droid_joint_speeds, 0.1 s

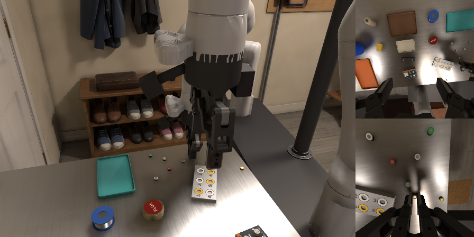R joints 54 41 -1 78 0 61 126, 382 116 30, 0 0 -100, 0 -100 0, 9. L joints 48 17 79 88 -17 89 -149, 429 395 259, 0 0 -100, 0 -100 0, 85. Camera 529 724 498, -14 -85 -50, -99 15 2

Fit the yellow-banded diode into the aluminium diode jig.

[0.07, 0.00, -0.02, -0.44, 0.02, 0.44, -0.10, 1.00, 0.01, -0.01, 0.00, 0.00, 0.01, 0.00, 0.00, 0.00]
